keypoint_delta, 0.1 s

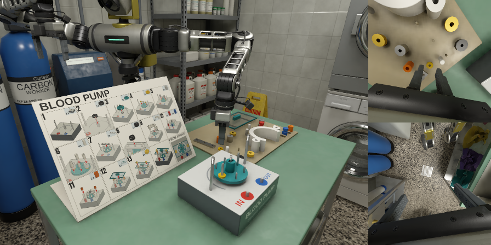R -505 126 918, 0 100 0, 96 0 -29, 110. L 141 388 745, 0 100 0, -24 0 -97, 29. Base. Camera 440, 0 40 92, 100 -1 0

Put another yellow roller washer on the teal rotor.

R500500500 L499504499501500501501500501
